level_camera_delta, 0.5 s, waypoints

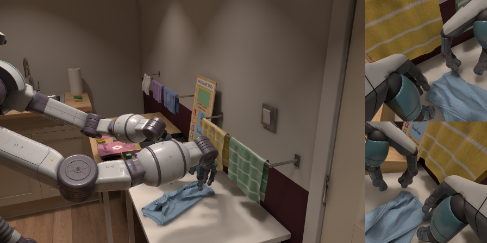R 81 664 1169, -13 99 10, 49 -2 87, 35, tips 21 30 153, 30 85 155, 6 86 154. L 5 662 1275, 10 99 -13, -93 5 -36, 35, tips 21 -30 153, 30 -86 154, 6 -86 154. Base. Camera 1543, 0 31 95, 100 1 0

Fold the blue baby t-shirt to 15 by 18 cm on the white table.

R519502520501485501499t500500500i500500500m500500500 L495501502498486500499t500500500i500499500m500500500 B500500500
